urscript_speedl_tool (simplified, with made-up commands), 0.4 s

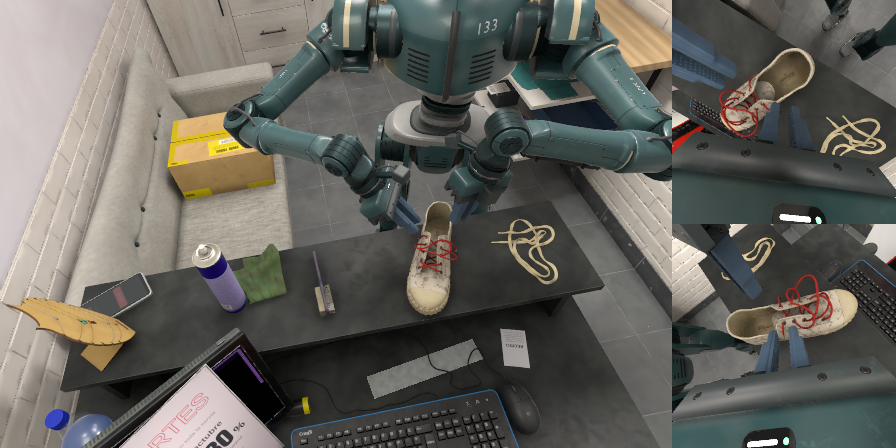R 93 676 520, 62 76 -19, -30 0 -95, 15. L 188 674 531, -24 97 -4, 89 24 40, 14. Base. Camera 785, -7 79 61, 100 9 0

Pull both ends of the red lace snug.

right: speedl(in_tool([0.000, 0.000, 0.000, 0.00, 0.00, 0.00]), a=5)
right: rq_move(220)
left: speedl(in_tool([-0.037, -0.019, 0.001, 0.13, 0.54, -1.03]), a=5)
left: rq_move(222)
set_base([0.000, 0.000, 0.000])
